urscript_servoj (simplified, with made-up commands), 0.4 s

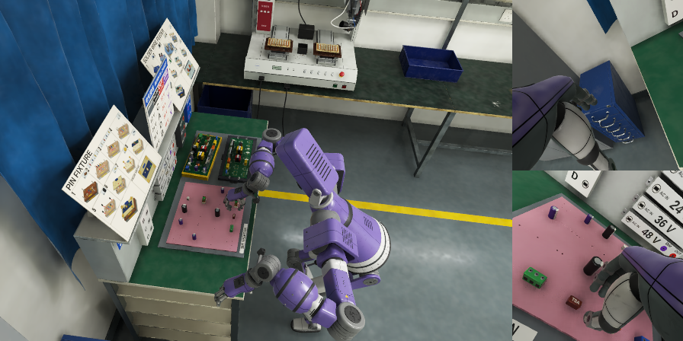R joints 119 46 -86 134 51 -92 88, 469 -103 65, 0 0 -100, 100 -4 0, 29, tips 15 25 124, 24 69 125, 7 69 125, -10 40 66. L joints 77 104 -23 129 -96 74 -131, 420 380 197, 0 0 -100, -97 -26 0, 96, tips 15 12 123, 21 -106 124, 4 -106 125, -13 -107 122. Torso joints 301. Base. Camera 373 950 1480, 1 -68 -73, -100 -7 6
right: servoj([2.0808, 0.8112, -1.4976, 2.3403, 0.8869, -1.6102, 1.5379])
right: rq_move(177)
right: set_thumb([0.015, 0.025, 0.124])
right: set_index([0.024, 0.069, 0.125])
right: set_middle([0.007, 0.069, 0.125])
right: set_ring([-0.010, 0.040, 0.066])
left: servoj([1.3490, 1.8184, -0.3930, 2.2457, -1.6733, 1.2963, -2.2816])
left: rq_move(0)
left: set_thumb([0.015, 0.012, 0.123])
left: set_index([0.021, -0.106, 0.124])
left: set_middle([0.004, -0.106, 0.125])
left: set_ring([-0.013, -0.107, 0.122])
set_torso([0.301])
set_base([0.000, 0.000, 0.0000])

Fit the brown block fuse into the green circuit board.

right: servoj([2.0295, 0.7491, -1.5319, 2.3105, 0.8114, -1.6112, 1.5766])
right: rq_move(201)
right: set_thumb([0.015, 0.029, 0.124])
right: set_index([0.024, 0.063, 0.125])
right: set_middle([0.007, 0.065, 0.125])
left: servoj([1.3493, 1.8187, -0.3919, 2.2470, -1.6730, 1.2973, -2.2806])
